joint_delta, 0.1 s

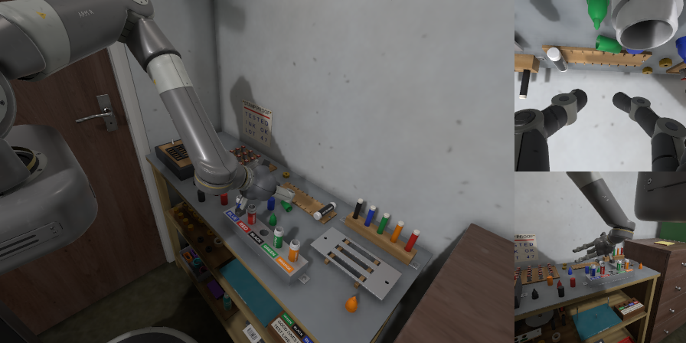R joints -42 76 -43 131 17 -80 -16, 614 -35 119, 81 1 -58, 0 100 1, 31, tips 0 -29 176, 30 125 157, 0 26 178, -30 123 159. Torso joints 913. Base. Camera 145 -430 584, 57 61 -55, 74 -67 2

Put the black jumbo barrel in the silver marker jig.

R513473448445289643538501t500500500i500500500m500500500r500502499 B500500500
